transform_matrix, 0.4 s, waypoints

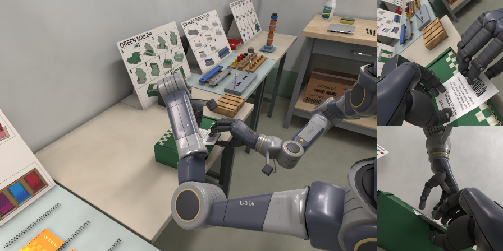R 471 -92 878, 86 9 -50, 50 5 87, 21, tips 15 29 125, 21 65 125, 4 65 125, -12 66 122, -28 68 110. L 547 -76 895, 3 0 -100, -10 100 0, 28, tips 15 -26 124, 21 -68 125, 4 -69 125, -13 -70 122, -27 -72 109. Base. Camera 211 514 1402, 42 -69 -59, -86 -52 0
right matrix: -0.102 0.496 0.862 0.471 0.995 0.049 0.089 -0.092 0.002 0.867 -0.498 0.878; gripper: 0.021; thumb: 0.015 0.029 0.125; index: 0.021 0.065 0.125; middle: 0.004 0.065 0.125; ring: -0.012 0.066 0.122; little: -0.028 0.068 0.110
left matrix: -0.995 -0.099 0.033 0.547 -0.099 0.995 0.002 -0.076 -0.033 -0.001 -0.999 0.895; gripper: 0.028; thumb: 0.015 -0.026 0.124; index: 0.021 -0.068 0.125; middle: 0.004 -0.069 0.125; ring: -0.013 -0.070 0.122; little: -0.027 -0.072 0.109
base: 0.000 0.000 0.000

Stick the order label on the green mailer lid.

right matrix: -0.102 0.495 0.863 0.470 0.995 0.049 0.089 -0.091 0.002 0.867 -0.498 0.879; gripper: 0.006; thumb: 0.015 0.037 0.125; index: 0.021 0.057 0.125; middle: 0.004 0.057 0.125; ring: -0.012 0.058 0.122; little: -0.028 0.058 0.110
left matrix: -0.995 -0.098 0.034 0.534 -0.098 0.995 0.003 -0.044 -0.034 0.000 -0.999 0.906; gripper: 0.030; thumb: 0.015 -0.024 0.124; middle: 0.004 -0.069 0.126
